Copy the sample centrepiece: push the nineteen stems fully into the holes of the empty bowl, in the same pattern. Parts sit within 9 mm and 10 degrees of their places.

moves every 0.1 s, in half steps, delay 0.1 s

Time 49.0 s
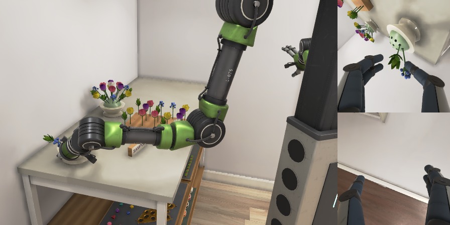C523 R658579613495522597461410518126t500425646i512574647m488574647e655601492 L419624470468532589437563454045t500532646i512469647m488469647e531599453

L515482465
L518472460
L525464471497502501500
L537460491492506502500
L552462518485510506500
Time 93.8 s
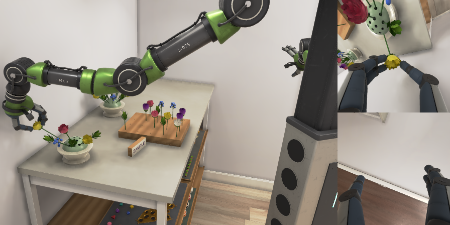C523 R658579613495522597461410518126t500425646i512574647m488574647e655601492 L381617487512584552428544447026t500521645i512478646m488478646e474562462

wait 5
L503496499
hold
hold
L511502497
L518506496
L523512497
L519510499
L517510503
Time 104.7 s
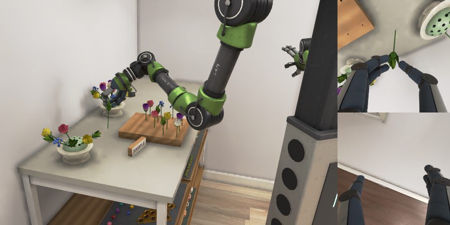C523 R658579613495522597462410518126t500425646i512574647m488574647e655601492 L435612533453587514434476429019t500519645i512482647m488483646e528596480

L387484432491500467500t500497500i500504499
L387486432491500467500t500496499m500502499
L387488432491500467500i500505498
L387490432491500470500t500495498i500506498m500503499
L389492436491500470500
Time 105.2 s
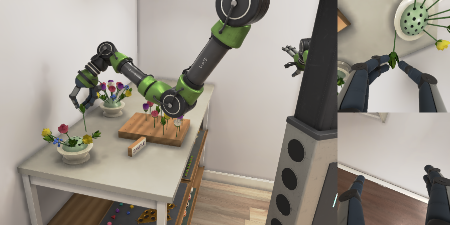C523 R658579613495522597461410518126t500425646i512574647m488574647e655601492 L410609518477597508429488430018t500518645i512483646m488484646e503584485

L399496439492500473500
L413498447493500476500i500506498
L429504456495500481500
L440508464494500485500
L456514473497500489500
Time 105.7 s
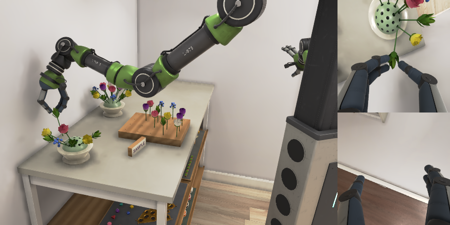C523 R658579613495522597461410518126t500425646i512574647m488574647e655601492 L390610507495600503428498431017t500518645i512483646m488484646e485569485

L473516483498500492500
L488516489
L497510494t500498500i500505499m500501500
hold
hold
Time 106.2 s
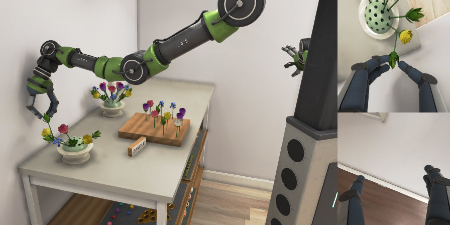C523 R658579613495522597461410518126t500425646i512574647m488574647e655601492 L384614503502600501428502431018t500518645i512483646m488484646e477560485

Lt500497499
hold
hold
hold
hold
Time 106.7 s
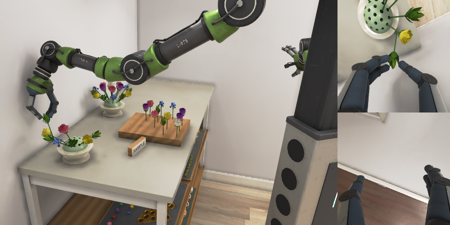C523 R658579613495522597461410518126t500425646i512574647m488574647e655601492 L384614503501600501428502431018t500519645i512483647m488484646e477560485

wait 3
L505496498
hold
hold
L503496499
hold
hold
L510500510496504503500
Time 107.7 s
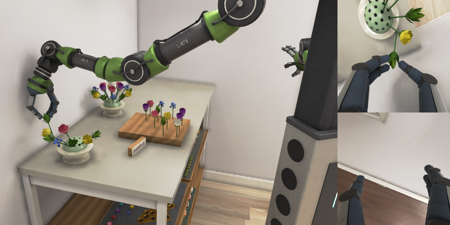C523 R658579613495522597461410518126t500425646i512574647m488574647e655601492 L384613503501600501428502431018t500519645i512483647m488484646e477560485

L519502524494506503500
L532504541490510506500
L542504553486514508500
L552504563484516512500
L560504570484518512500
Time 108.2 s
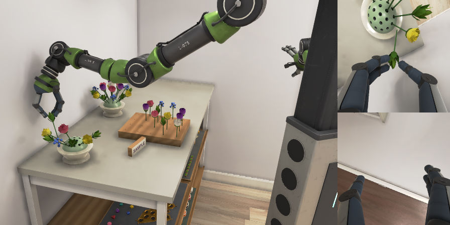C523 R658579613495522597461410518126t500425646i512574647m488574647e655601492 L389614511497600494423494436018t500519645i512483647m488484646e484566490

L562502566484518512500
L557502557485516510500
L550500546488512509500
L542498535491510509500
L536498527492508507500
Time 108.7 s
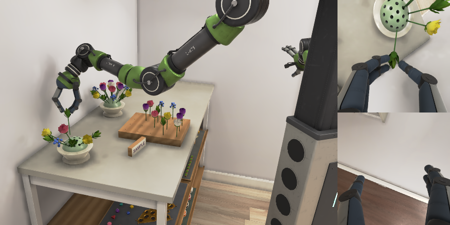C523 R658579613495522597461410518126t500425646i512574647m488574647e655601492 L401615524487598484417481447018t500519645i512483647m488484646e495574495

L526496519494506506500
L517498511496504503500
hold
L504498500
hold
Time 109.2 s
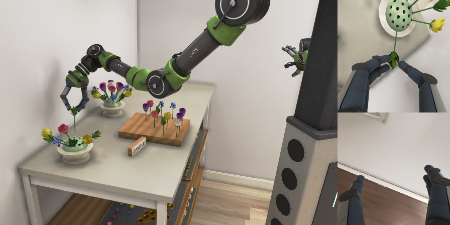C523 R658579613495522597461410518126t500425646i512574647m488574647e655601492 L405615527484597481416476451018t500519645i512483647m488484646e498576496

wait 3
L501504494
L502512488
L503516483
L504514484
L506510485
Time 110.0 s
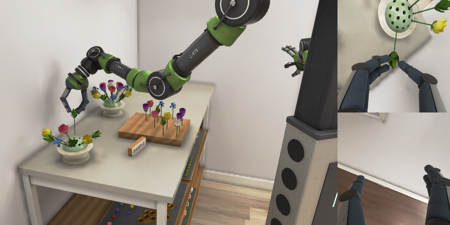C523 R658579613495522597461410518126t500425646i512574647m488574647e655601492 L405618525484597481416477451018t500519645i512483647m488484646e499577495

L505508487
L504506489
L503506490
hold
L505500496
